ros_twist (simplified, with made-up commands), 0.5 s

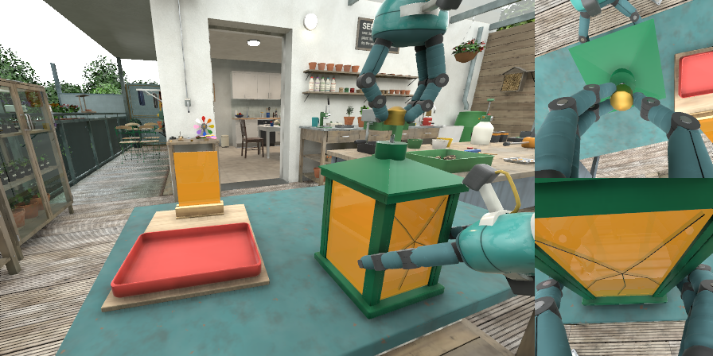R 542 0 86, 54 61 -58, 75 -67 0, 126, tips 0 -80 143, 12 74 145, -12 72 147. L 581 50 280, 0 1 -100, -46 89 1, 18, tips 0 17 145, 12 -17 146, -12 -18 146. Base. Head 29 16. Camera 190 45 279, 84 46 -28, 48 -88 0

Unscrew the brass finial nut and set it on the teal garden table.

right_twist: {linear: {x: -0.046, y: -0.052, z: 0.026}, angular: {x: -0.03, y: 0.01, z: 0.00}}
right_gripper: {position: 0.126}
right_thumb: {thumb_x: 0.000, thumb_y: -0.018, thumb_z: -0.011}
right_index: {index_x: 0.000, index_y: 0.025, index_z: -0.013}
right_middle: {middle_x: 0.000, middle_y: 0.029, middle_z: -0.013}
left_twist: {linear: {x: -0.003, y: 0.170, z: 0.024}, angular: {x: 0.00, y: -0.01, z: -0.41}}
left_gripper: {position: 0.003}
left_thumb: {thumb_x: 0.000, thumb_y: -0.002, thumb_z: -0.003}
left_index: {index_x: 0.000, index_y: 0.002, index_z: -0.002}
left_middle: {middle_x: 0.000, middle_y: 0.002, middle_z: -0.002}
cmd_vel: {linear: {x: 0.000, y: 0.000}, angular: {z: 0.000}}
head: {pan: 0.00, tilt: 0.00}
